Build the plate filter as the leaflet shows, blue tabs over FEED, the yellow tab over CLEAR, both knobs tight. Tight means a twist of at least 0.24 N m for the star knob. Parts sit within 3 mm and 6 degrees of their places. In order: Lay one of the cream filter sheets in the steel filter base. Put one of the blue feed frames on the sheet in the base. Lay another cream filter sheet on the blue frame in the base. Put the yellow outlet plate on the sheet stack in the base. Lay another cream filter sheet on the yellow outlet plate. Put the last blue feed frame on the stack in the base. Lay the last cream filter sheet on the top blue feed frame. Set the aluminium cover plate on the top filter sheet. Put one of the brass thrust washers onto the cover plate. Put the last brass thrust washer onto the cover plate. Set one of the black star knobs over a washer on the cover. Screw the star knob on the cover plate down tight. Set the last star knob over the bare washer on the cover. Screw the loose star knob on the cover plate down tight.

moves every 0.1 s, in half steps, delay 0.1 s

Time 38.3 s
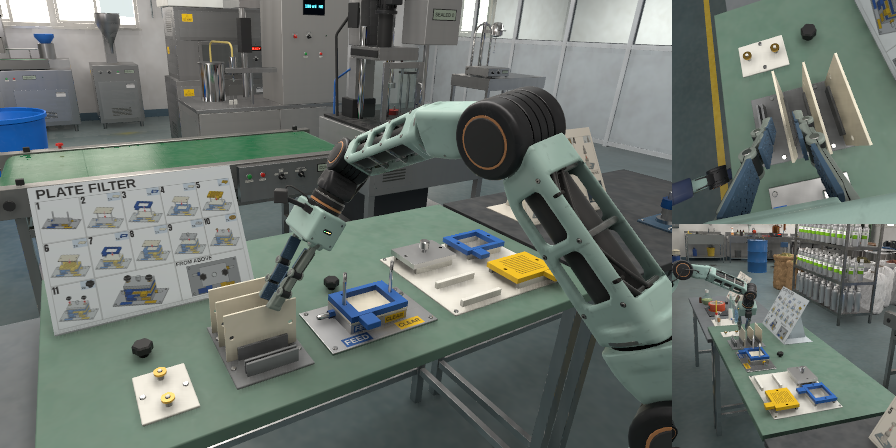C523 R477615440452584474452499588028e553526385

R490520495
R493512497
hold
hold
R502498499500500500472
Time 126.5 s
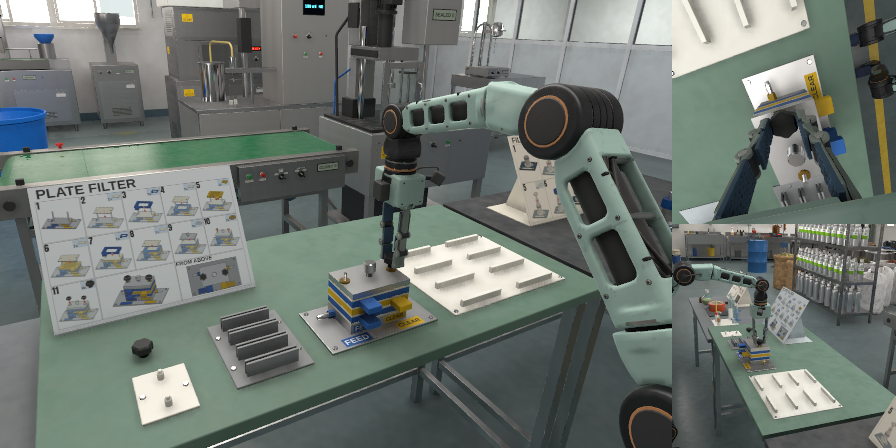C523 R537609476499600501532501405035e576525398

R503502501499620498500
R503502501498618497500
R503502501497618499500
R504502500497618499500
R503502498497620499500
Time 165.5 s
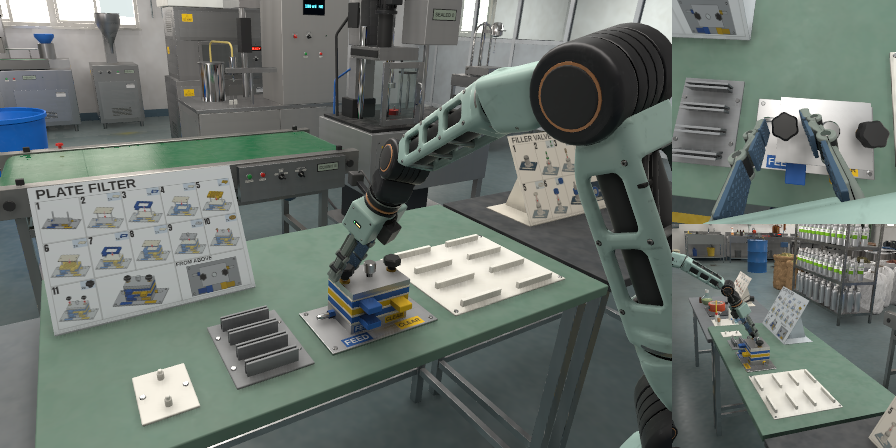C523 R511609462472589537564489576047e562511362

R498500501494404455500
R499500503491394459500
R497500502487392463500
R498500504484392470500
R498500501483392475500
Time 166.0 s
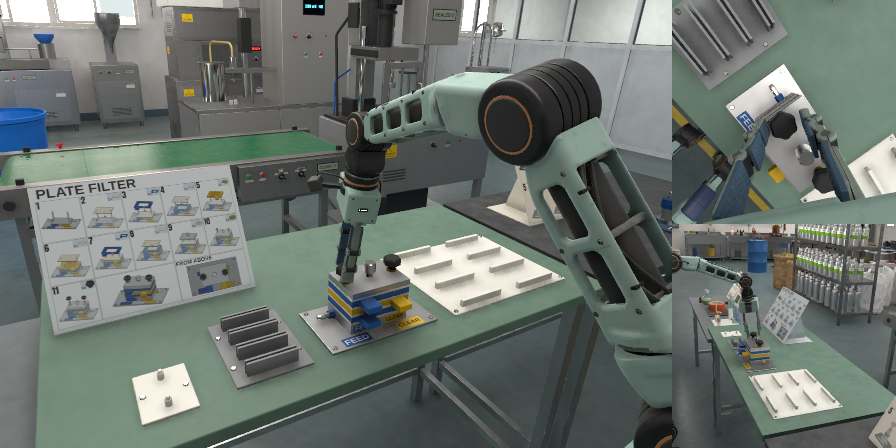C523 R511609462491599512474486596047e555520376

R500502500489390486500
R500500500495390496500
R500498500500390500500
R498500501501390502500
R499502498501388502500
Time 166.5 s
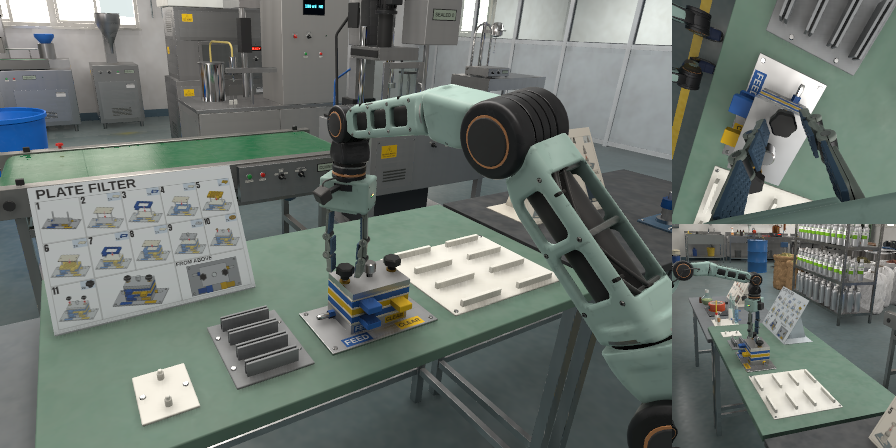C523 R511609463500600500404500526047e555526387

R500500500500390500500
R500498500500392500500
R500500500498390501500
R500500500500390500500
R500502500501392502500
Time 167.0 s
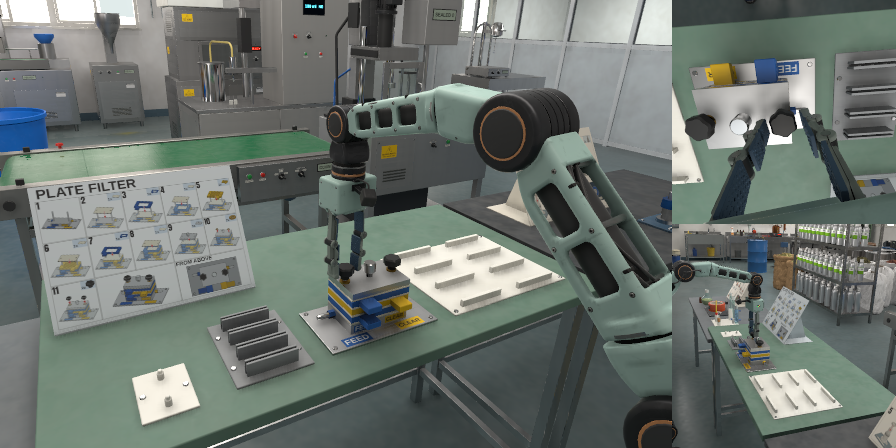C523 R511609463500600499430499429047e560526391

R499502498500392500500
R500500500500388500500
R500500500500390500500
R500500500500390500500
R500500500498392501500
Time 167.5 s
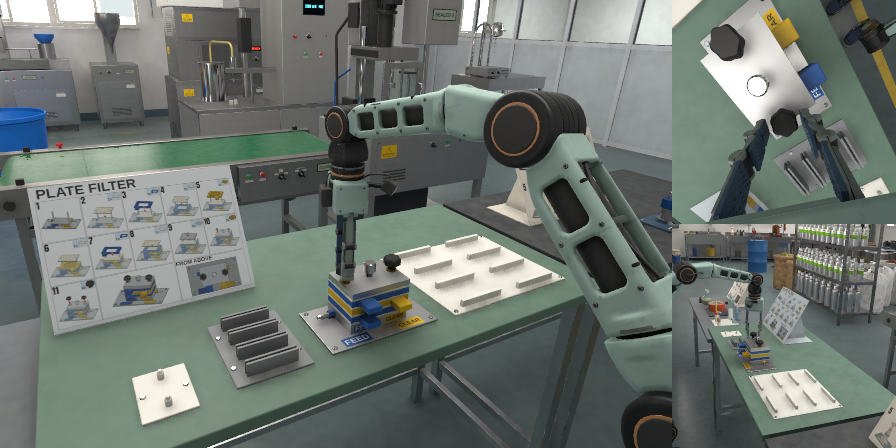C523 R511609463500600500527500404047e564527394

R500500500498390501500
R500500500501390502500
R499500498501388502500
R500500500500390500500
R500500500500390500500
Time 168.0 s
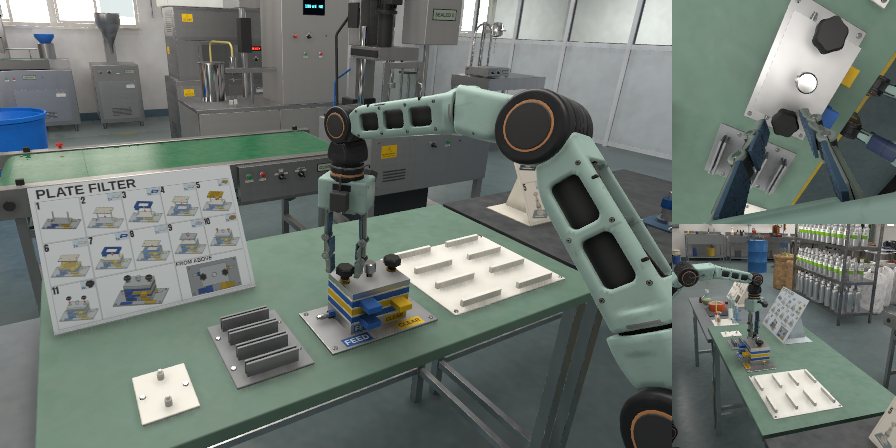C523 R511609463501600500597499474047e569528397

R500500500501390502500
R500500500500398500500
R500500500500438500500
R500500500498478501500
hold
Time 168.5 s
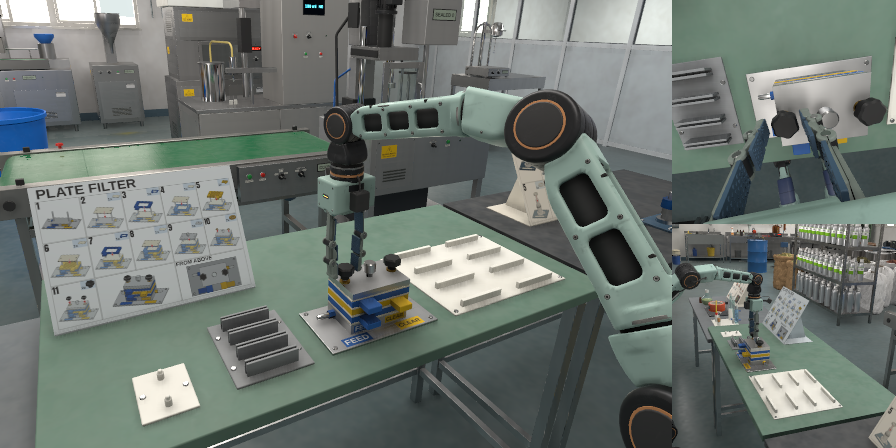C523 R511609463501600501580499560047e572529400

hold
hold
hold
R500502500500500500496
R502506499501500502483
hold
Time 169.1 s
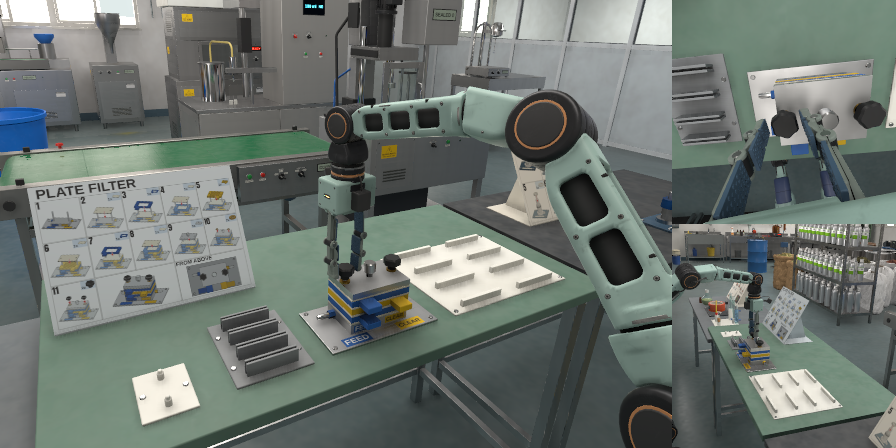C523 R511609463500600500579500561044e572529401

hold
hold
R500502500499510498494
R500502500499550498500
R500502500500594500500
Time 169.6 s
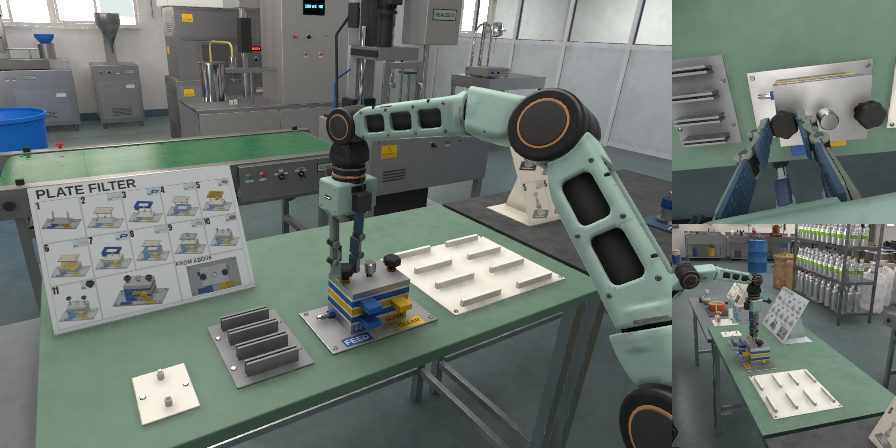C523 R511609463500600501581500559035e573529400

R499502498500616500500
R499502498499618498500
R499502498500618500500
R499502498500620500500
R499502498499618498500
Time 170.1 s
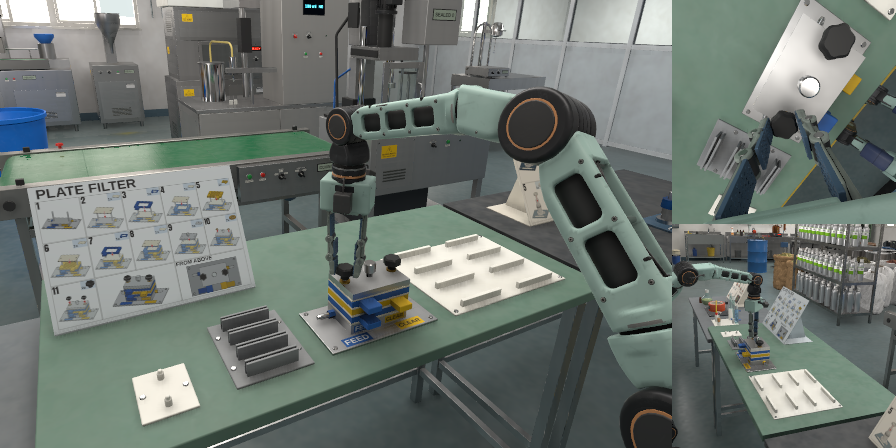C523 R512609463500600501592500462035e569527397

R499502498499618498500
R499502498500618500500
R500502500498620501500
R498502501497618499500
R498502501499618498500
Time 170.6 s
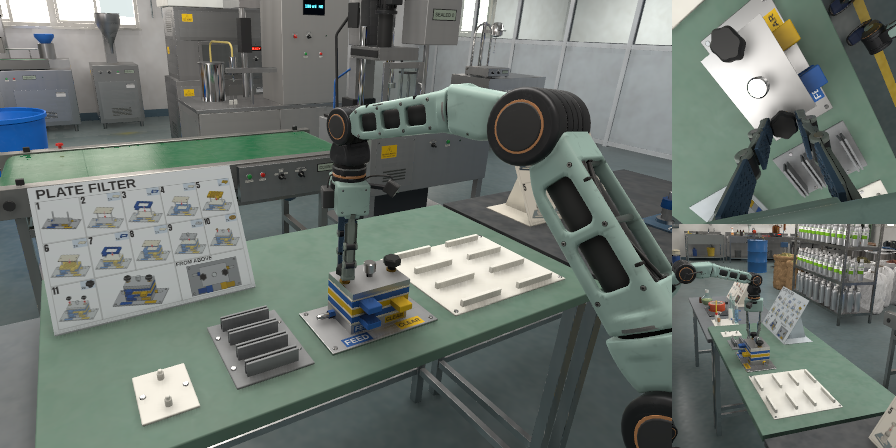C523 R512609463500600500506500400035e564526393

R498502501499620498500
R498502501500618500500
R498502501500618500500
R498502501500618500500
R499502503500616500500
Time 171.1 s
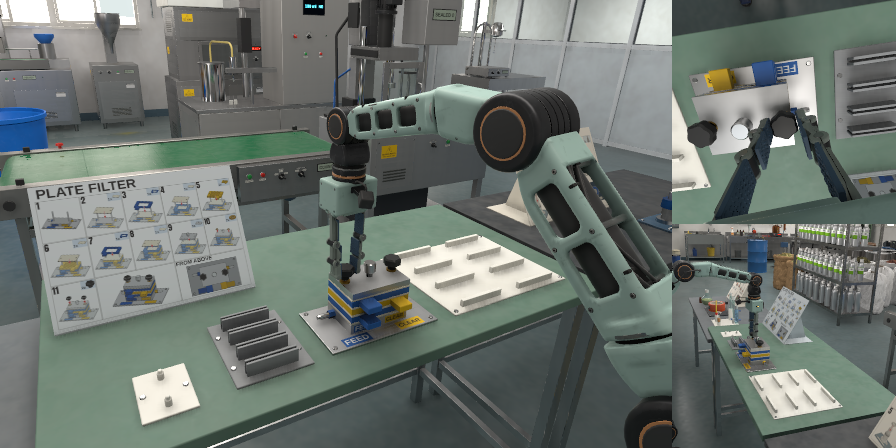C523 R511609462500600500412500452035e559526390

R499504503500618500500
R499504503500618500500
R501504502500616500500
R501504502499616498500
R501504502499618498500
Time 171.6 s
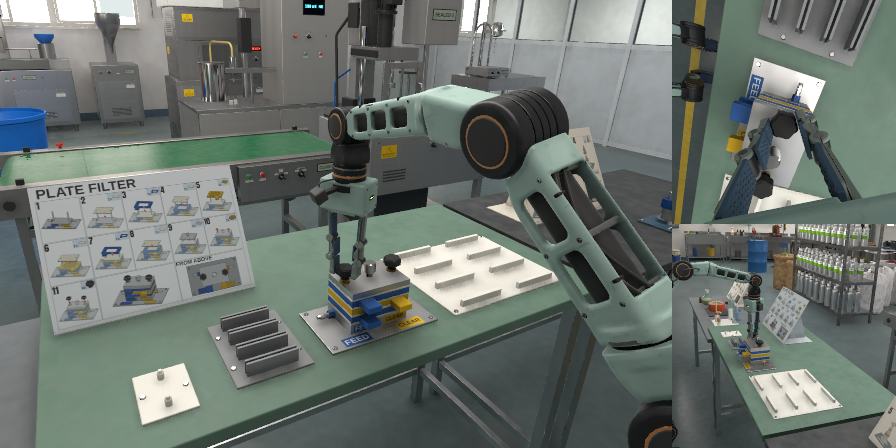C523 R511609462499600500418499558035e554526386

R501504502499620498500
R501504502499618498500
R501504502499616498500
R501504502499620498500
R501504502499620498500
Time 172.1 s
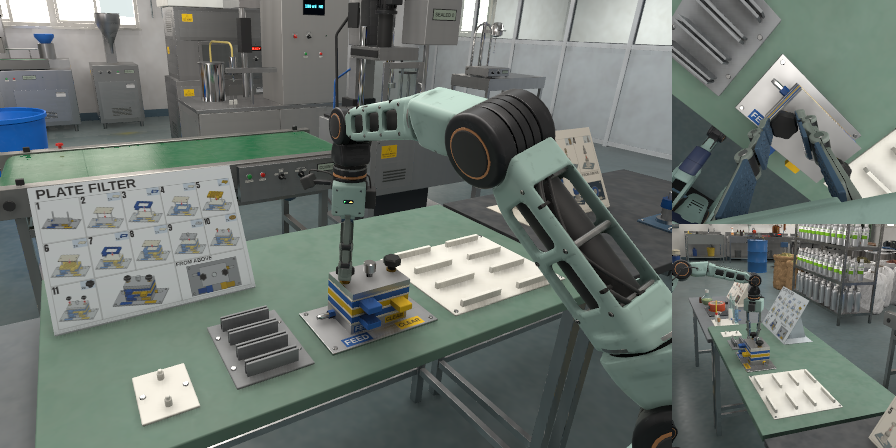C523 R511610462499600501515499599035e549528383

R501504502497608499500
R501502502497568499500
R501502502499524498500
R501502502500504500500
hold
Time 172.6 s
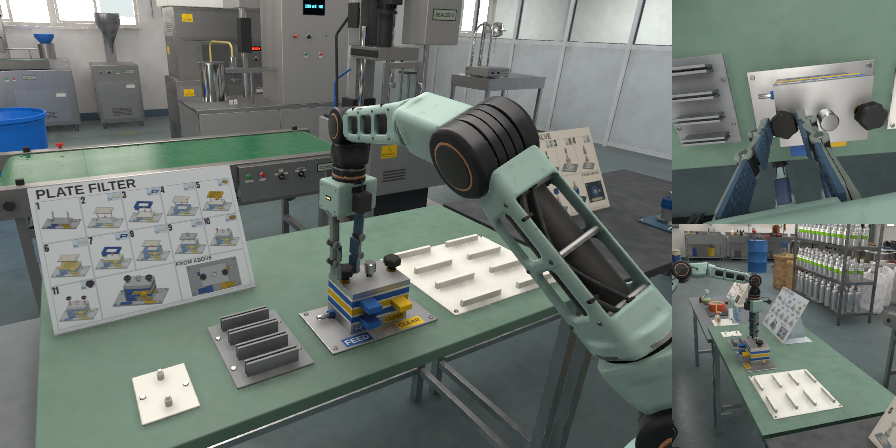C523 R511610463500600500579500561035e545530381

R501502502500500500512
hold
hold
hold
R499500498500490500500
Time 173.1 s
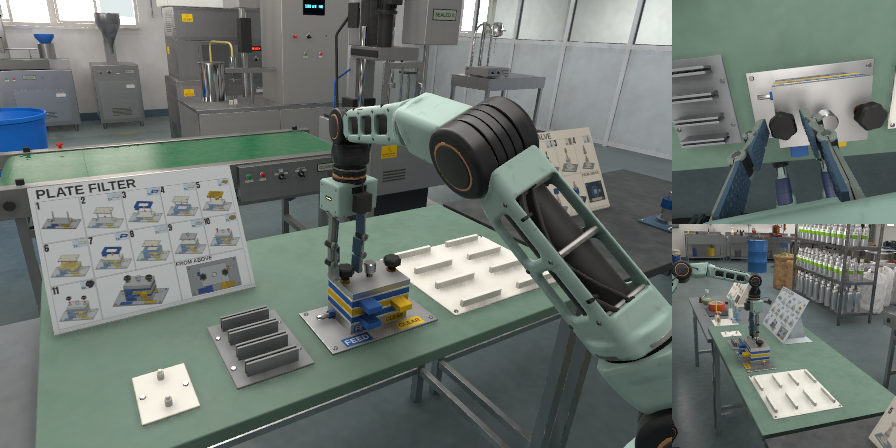C523 R511610463500600500579500561047e545530382

R499500498500450500500e503496501
R500500500500406500500
R500500500501386502500
R501500502501382502500
R502500499500382500500
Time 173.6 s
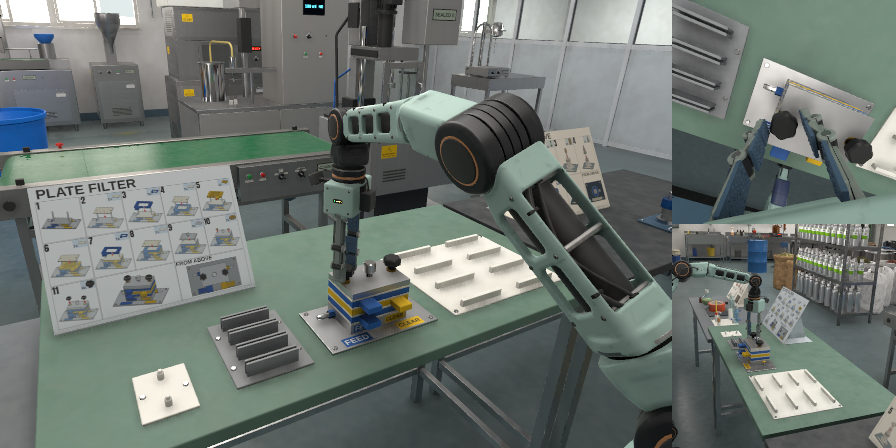C523 R511610463500600500531500595047e547529383

R500500500500384500500
R500500500501382502500
R500500500501382502500
R500500500500382500500
R500500500500382500500
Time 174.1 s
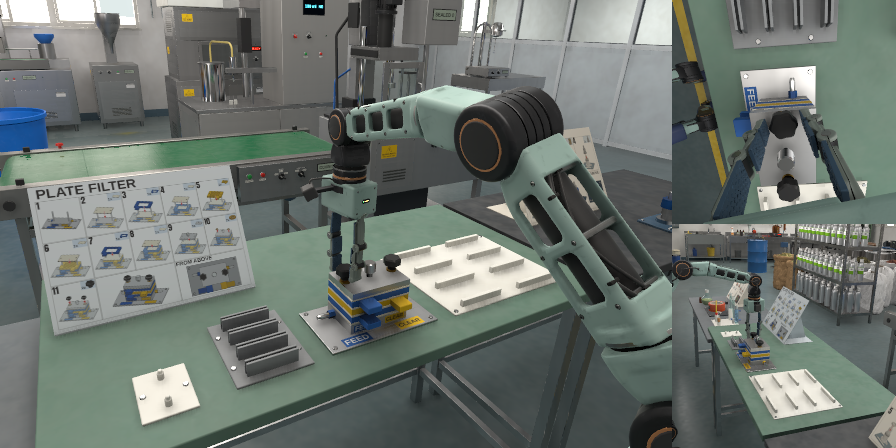C523 R511610463500600500428499570047e553526386

R500500500500382500500
R502498499500384500500
R500500500500382500500
R500500500498382501500
R499500498498382501500
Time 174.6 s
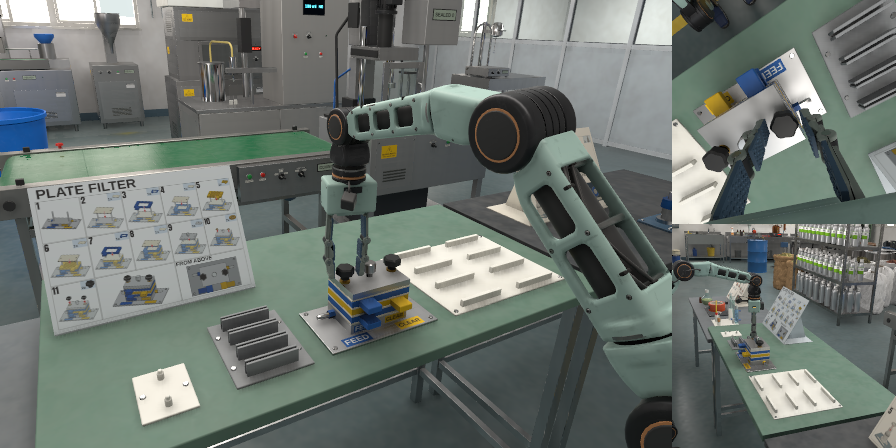C523 R511610463500600500406500466047e558526389

R500500500500382500500
R500500500501384502500
R500502500501382502500
R500500500500384500500
R500500500500382500500
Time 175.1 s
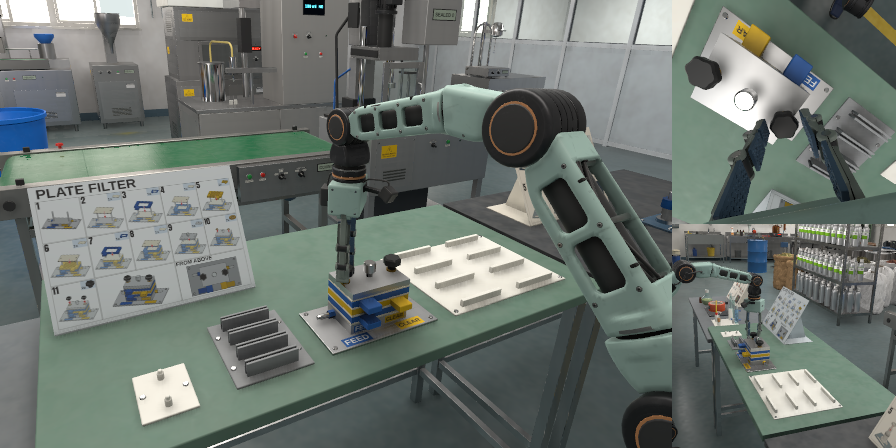C523 R511610463500600500490500400047e563526393

R500500500500382500500
R500500500501382502500
R500500500501384502500
R500500500500382500500
R500500500500382500500
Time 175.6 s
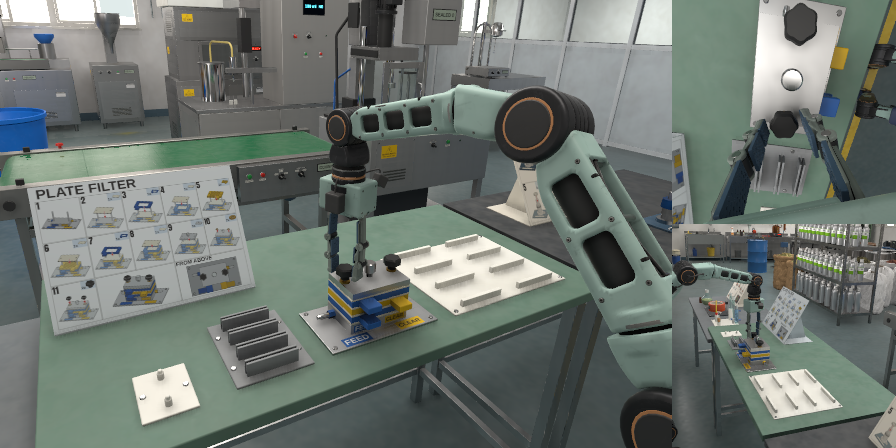C523 R511610463500600500585500447047e568527396

R500500500500382500500
R500500500500384500500
R499500498498392501483
R499500498498430501500
hold
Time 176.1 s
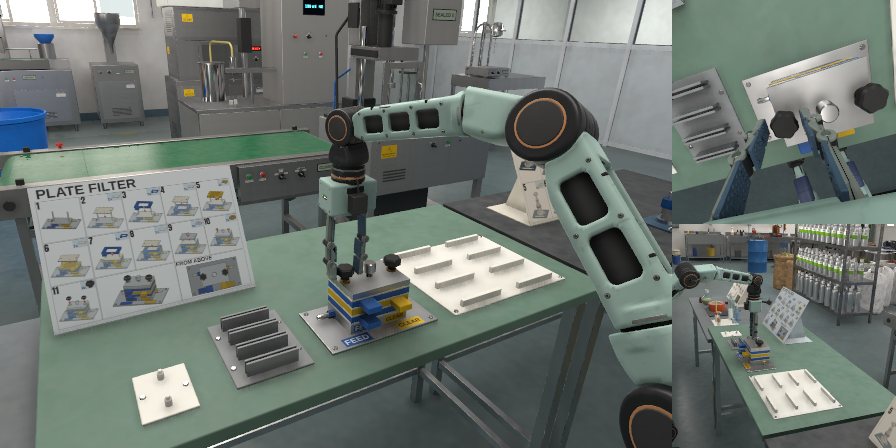C523 R511610463500600500585500552044e573529401

hold
R498500501500508500500
R500500500500550500494
R500502500500594500500
R500502500502616499500
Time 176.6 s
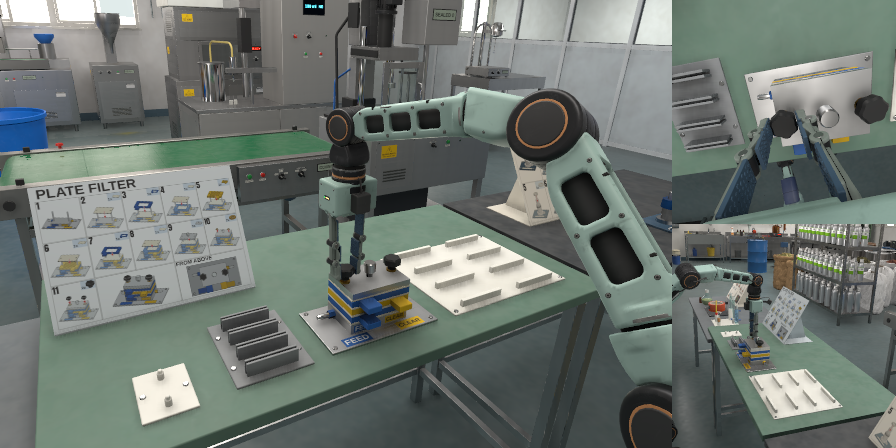C523 R512610463500600500588500548035e573529400

R500502500502616499500
R500502500499616498500
R500502500499618498500
R500502500499618498500
R500502500499620498500
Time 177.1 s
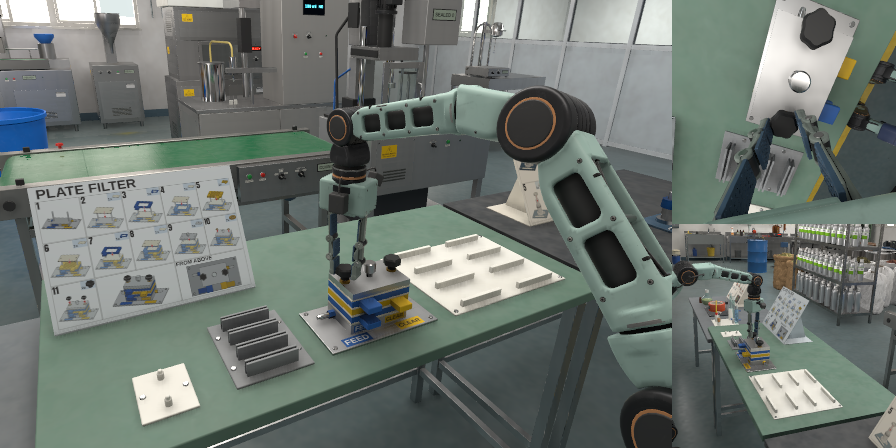C523 R511610463500600500582500443035e568527396

R500502500499620498500
R500502500499618498500
R500502500499618498500
R502502499497620499500
R501502497497618499500
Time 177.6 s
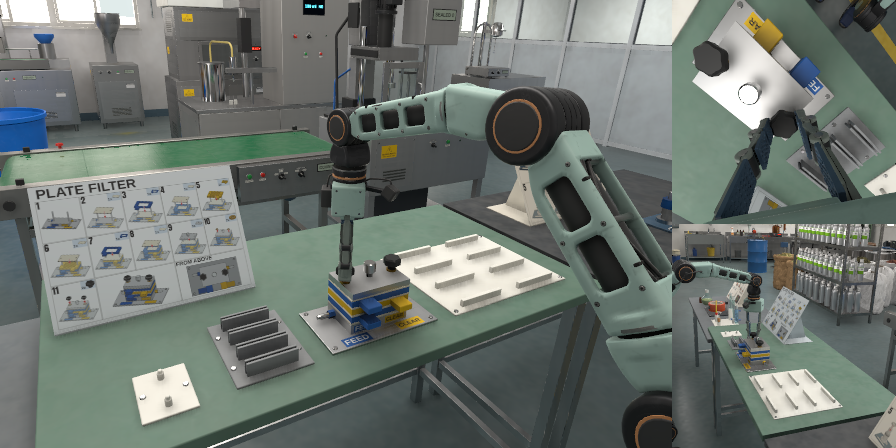C523 R511610463500600501484501401035e563525392

R501502497497618499500
R501502497497618499500
R501502497497618499500
R501502497497618499500
R501502497497618499500
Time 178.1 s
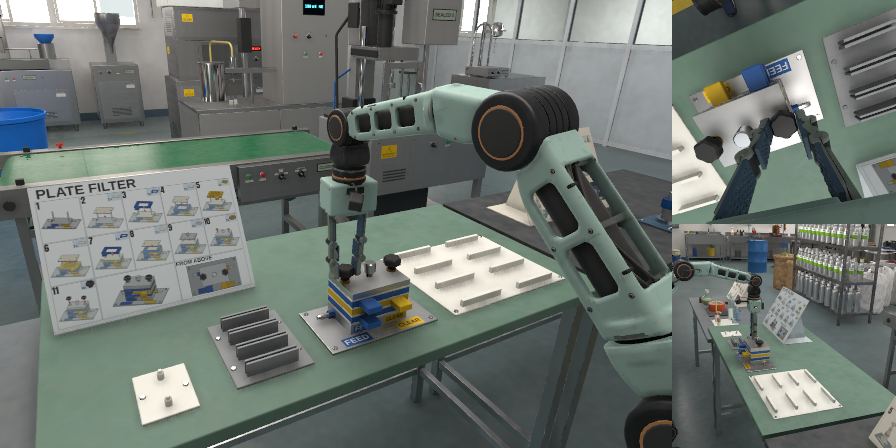C523 R511610463500600501404500472035e558525389

R501502497497618499500
R501502497498618501500
R499502498500616500500
R499502498499616498500
R499502498499618498500e475508485
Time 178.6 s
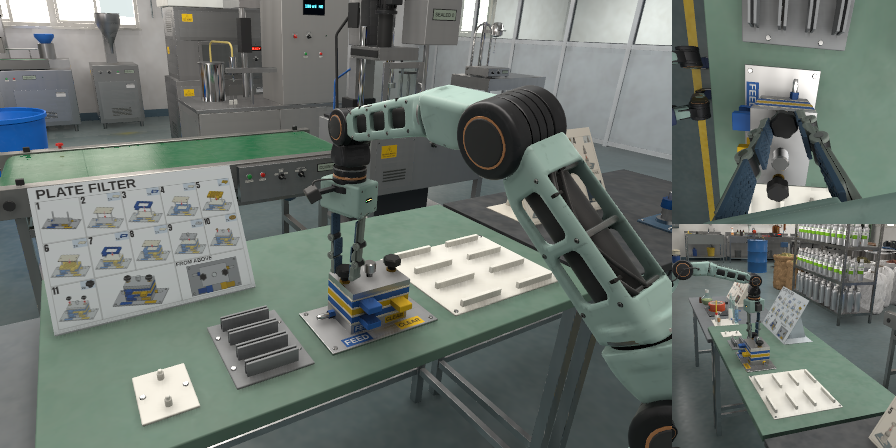C523 R511610463500600500433500574035e553526386

R499502498499620498500
R499502498499616498500
R499502498497616499500
R499502498497618499500
R499502498497610499500
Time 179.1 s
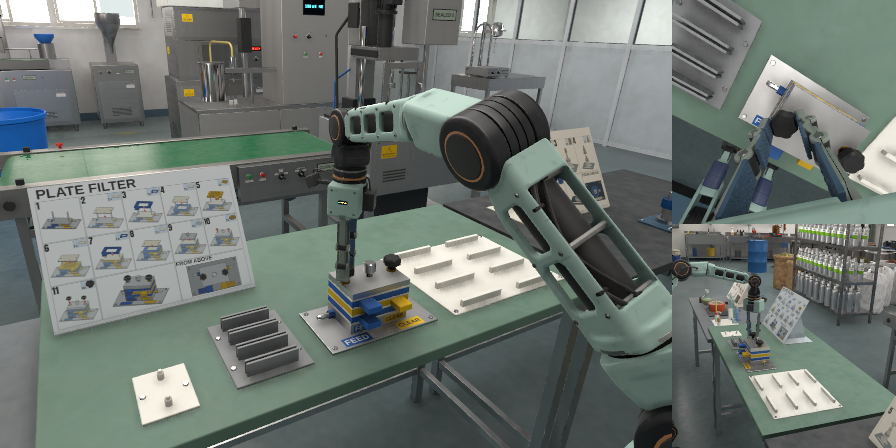C523 R511610462500600501537499593035e547528382

R499502498500568500500
R499502498500524500500
hold
hold
R500502500500498500512
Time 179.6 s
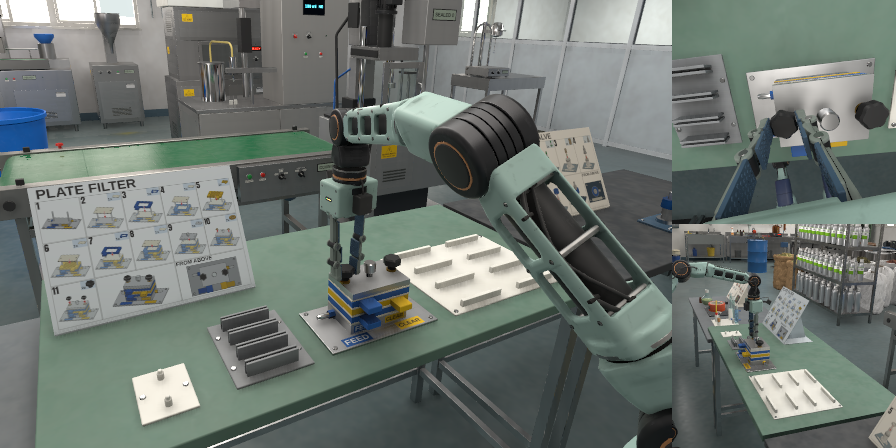C523 R511610462500600501580500561035e544529380

hold
hold
hold
hold
R500498500
R500498500500474500500
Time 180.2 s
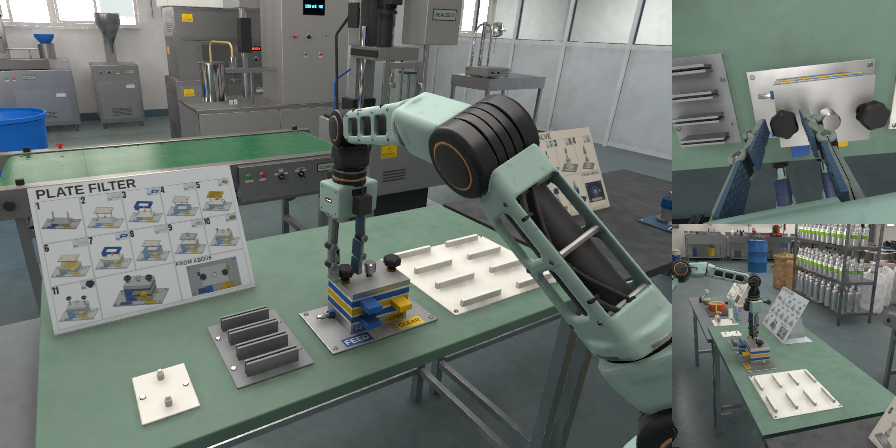C523 R511610462500600501579500561047e544529380

R500500500500426500500
R501500502500394500500
R500500500500384500500
R500500500500382500500
R500500500500382500500
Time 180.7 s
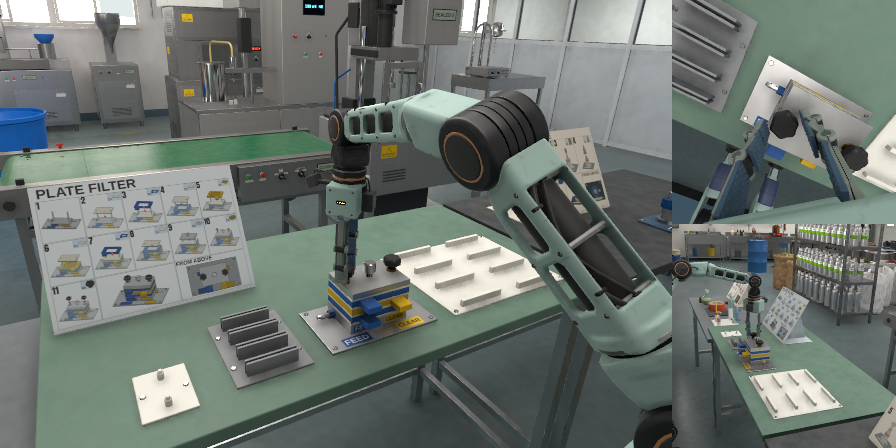C523 R511610462500600500521500598047e548528383

R500500500501382502500
R500500500501382502500
R500500500500382500500
R500500500500382500500
R500500500500384500500
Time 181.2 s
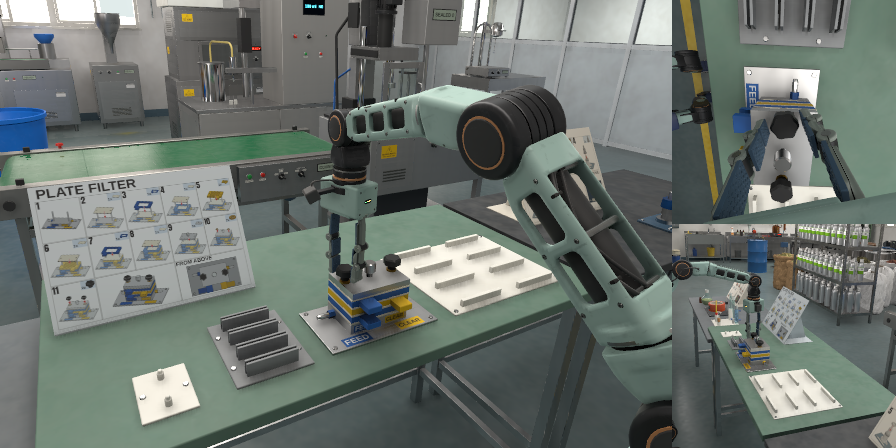C523 R511610462500600500421500561047e554526386

R500500500500382500500
R500500500500382500500
R500500500498382501500
R500500500498382501500
R501502502500384500500
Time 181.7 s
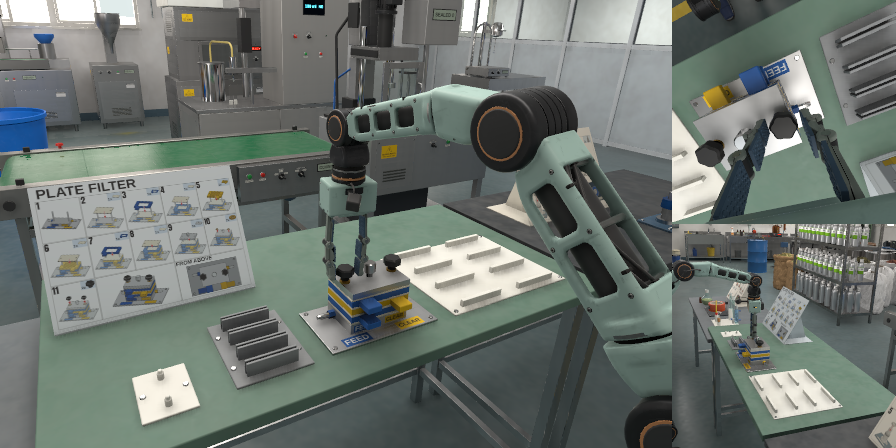C523 R511610462500600500411500455047e559526390

R500500500501384502500
R500500500501380502500
R500500500500382500500
R500500500500384500500
R500500500500382500500
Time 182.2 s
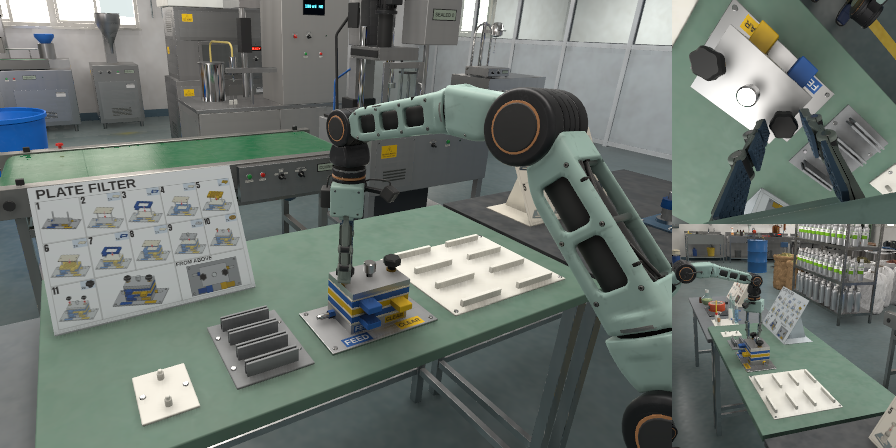C523 R511610463500600500501500400047e564526393

R500500500500384500500
R500500500500382500500
R500500500501380502500
R500500500499382503500e514504508
R500500500500382500500
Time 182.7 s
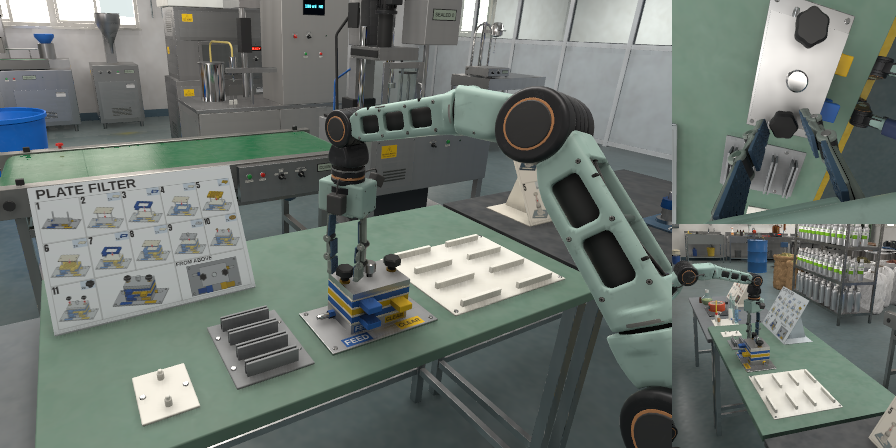C523 R511610463500600500590500457047e569527397

R500500500500384500500
R500500500500382500500
R500500500500408500483
R499500498500456500500
R500500500
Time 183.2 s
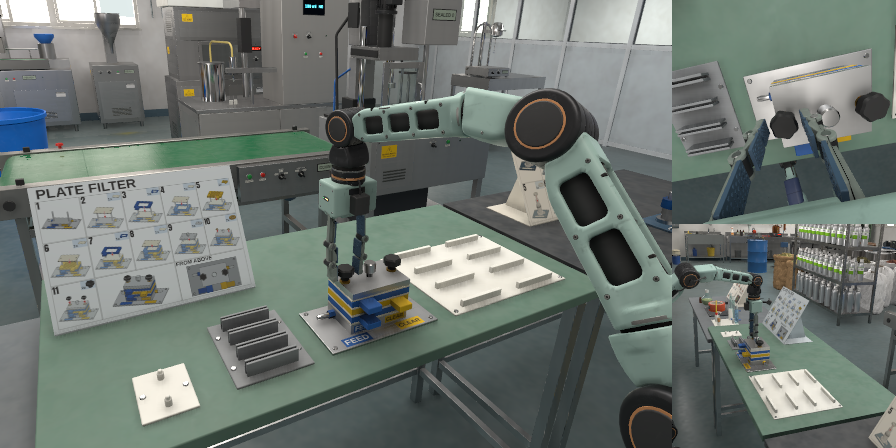C523 R511610463500600500582499557047e572529400

hold
hold
hold
R500500500498528501494
R500500500500574500500
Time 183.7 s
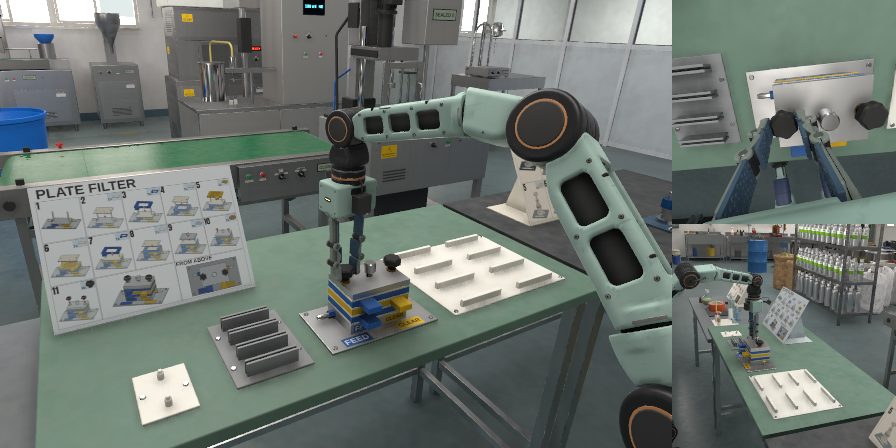C523 R512610463500600501579499561035e572529400

R500500500500606500500
R500500500500618500500
R500500500500620500500
R500500500500618500500
R500500500499618498500
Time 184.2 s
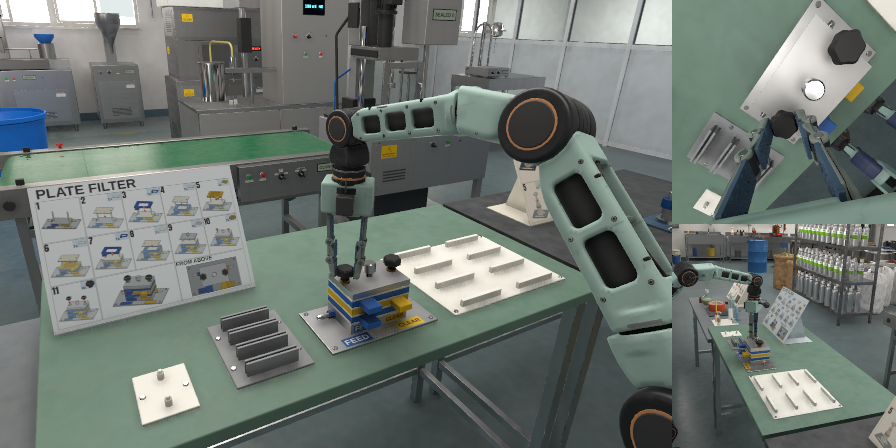C523 R511610463500600500596500472035e569527397

R500500500499618498500
R500500500499616498500
R500500500499618498500
R500500500499620498500
R500500500499620498500
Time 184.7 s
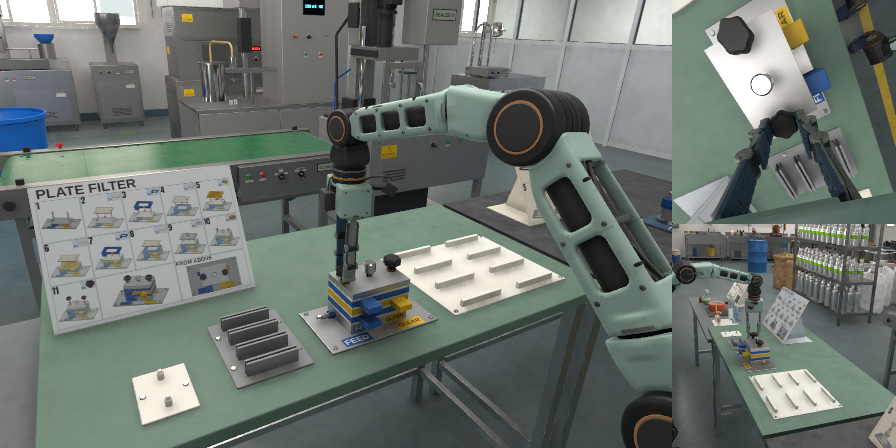C523 R511610463500600500518500402035e564526393

R499500498499618498500
R501500497499618498500
R501500497499620498500
R501500497497618499500
R501502497497618499500
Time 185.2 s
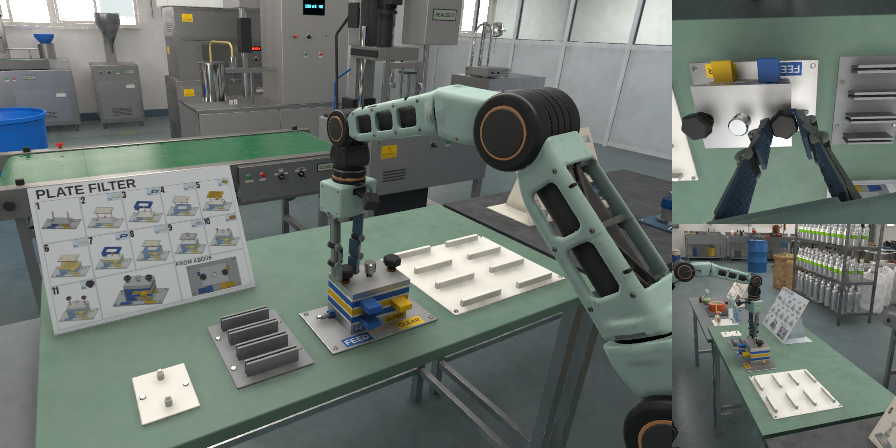C523 R511610463500600500419500442035e559526389

R501502497499616498500
R501502497499616498500
R499502498499618498500
R499502498499618498500
R499502498499620498500
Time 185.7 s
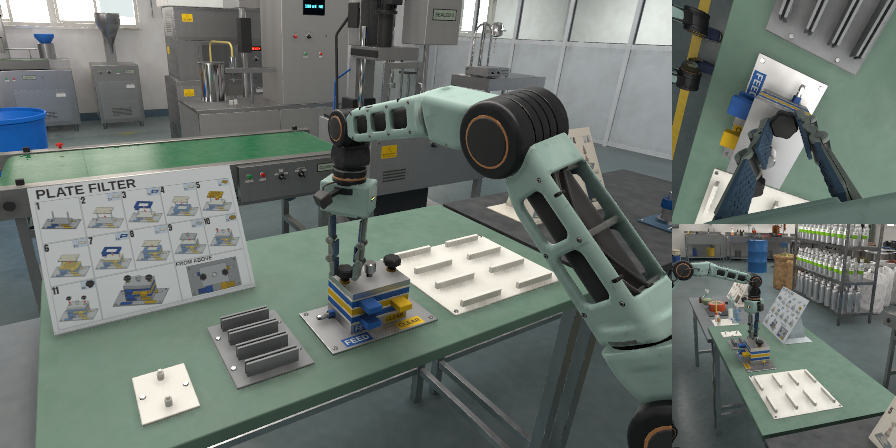C523 R511610463500600500412500547035e554527386

R499502498499618498500
R499502498499616498500
R499502498497618499500
R499502498497616499500
R499502498499618498500
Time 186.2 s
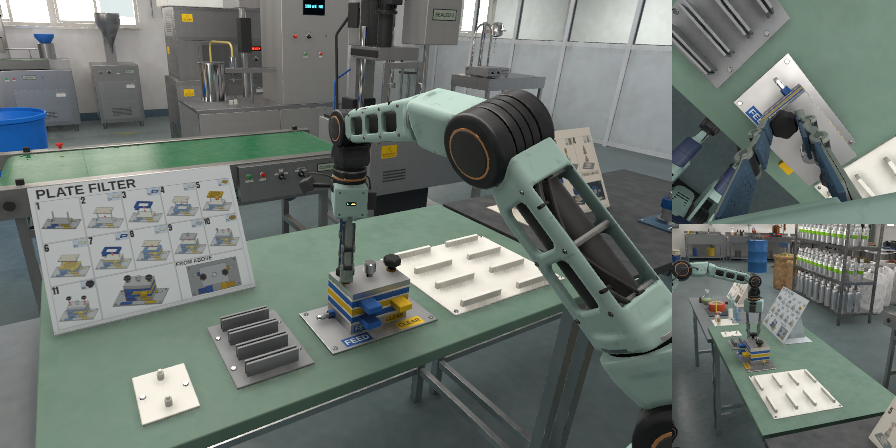C523 R511610462500600500505500600035e549528383

R499502498499618498500
R499500498499590498500
R499500498500544500500
R499500498500512500500
hold
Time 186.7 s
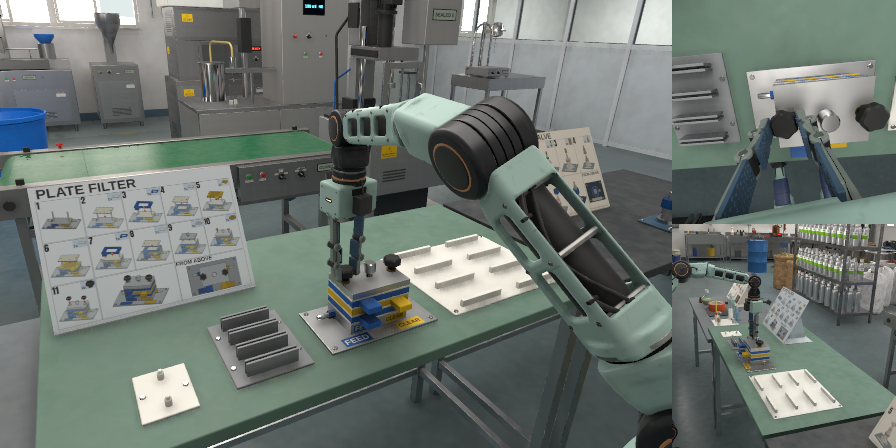C523 R511611462500600501579500561035e544530380

hold
R499500498500498500512
hold
hold
hold
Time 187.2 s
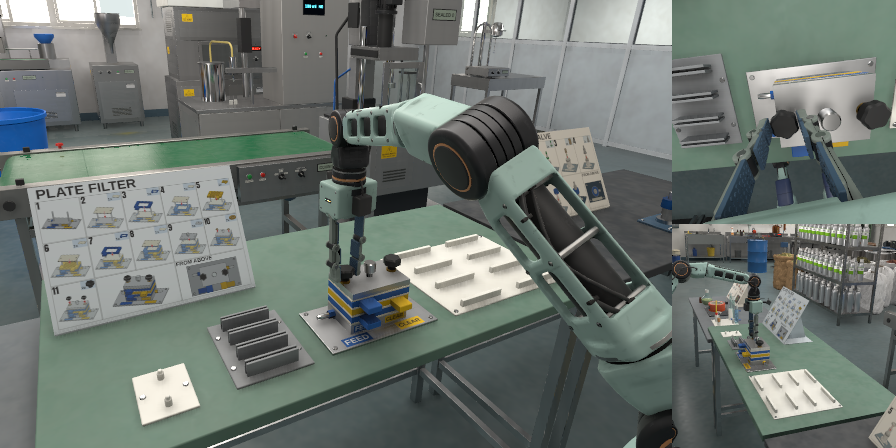C523 R511611462500600500580500561043e544530380

R502500503500472500500
R501500502500426500500
R501500502500394500500
R500500500500384500500
R500500500500382500500
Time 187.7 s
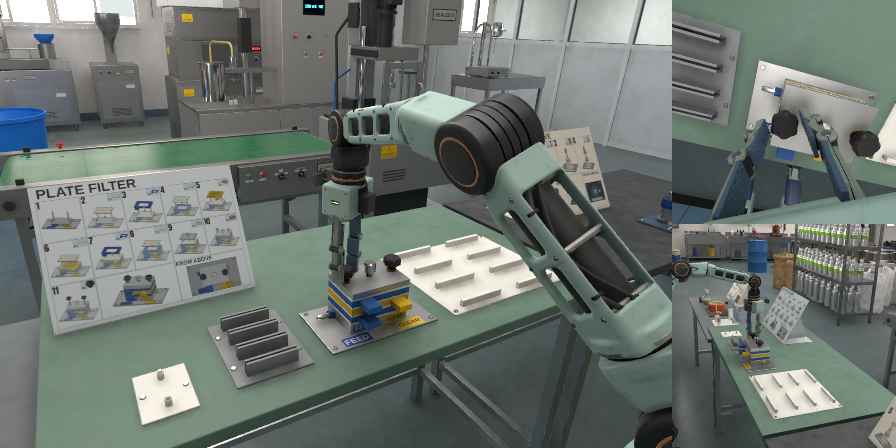C523 R511611462500600500542500591047e547529382

R502500499501380502500
R500500500499380503500
R500500500500382500500
R500500500500384500500
R500498500500384500500
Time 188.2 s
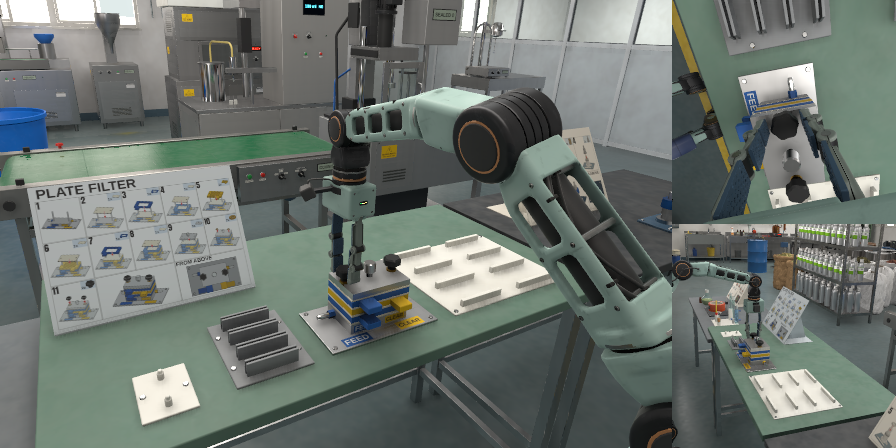C523 R511611462500600500436500577047e553527385

R501498502500384500500
R500500500500382500500
R500500500499380503500
R500500500499382503500
R500502500500384500500
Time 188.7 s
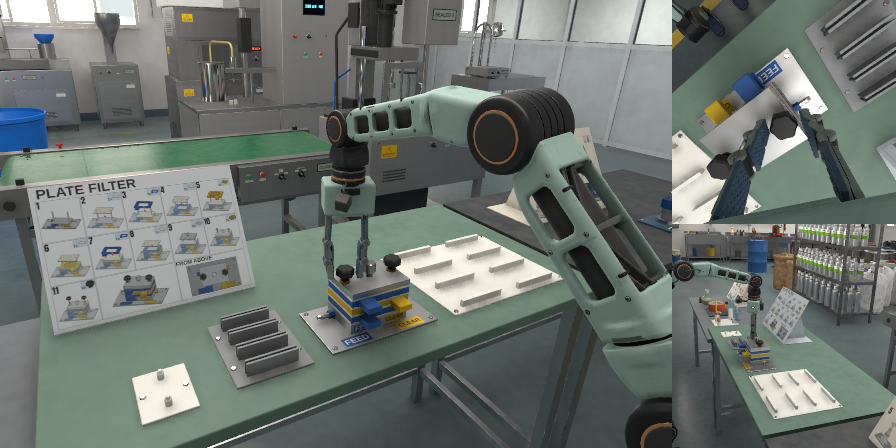C523 R511610462500600500403500476047e558526389

R500502500500384500500
R500500500500384500500
R500500500501382502500
R500500500501382502500
R500500500500382500500
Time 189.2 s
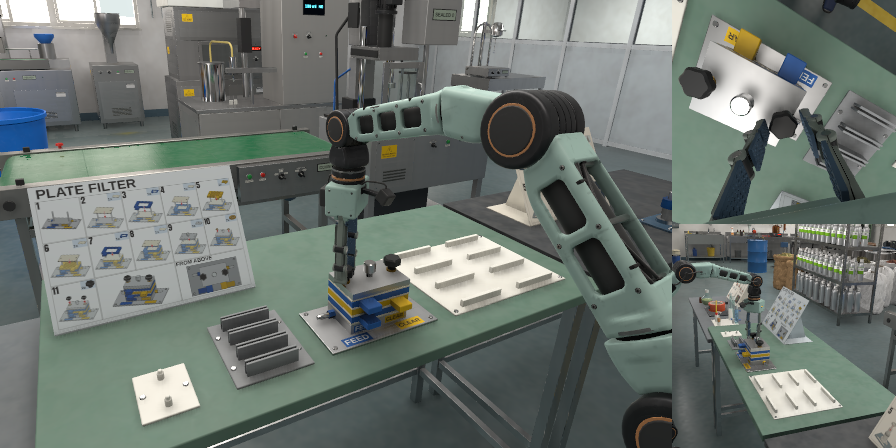C523 R511611462500600500479500402047e563526393

R500500500500382500500
R500500500500384500500
R500500500500382500500
R500500500500380500500
R500500500501382502500e513502511
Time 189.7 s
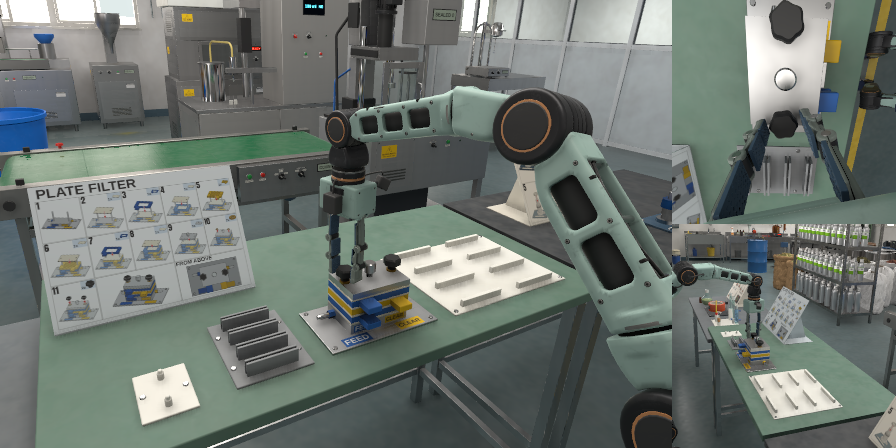C523 R511611462501600500579500438047e568527396

R500500500499382503500
R500500500500382500500
R501500502500382500500
R500500500500408500483
R500500500500458500500
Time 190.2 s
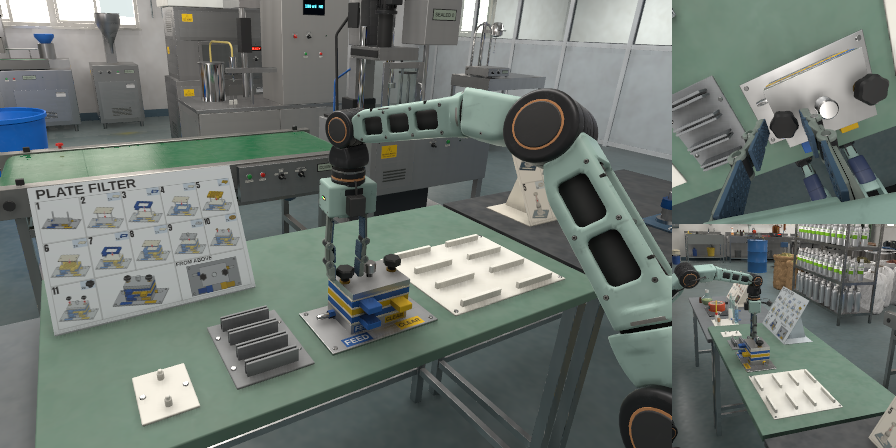C523 R511611463500600500590500544047e572529400

R499500498500490500500
hold
hold
hold
R500500500500528500494
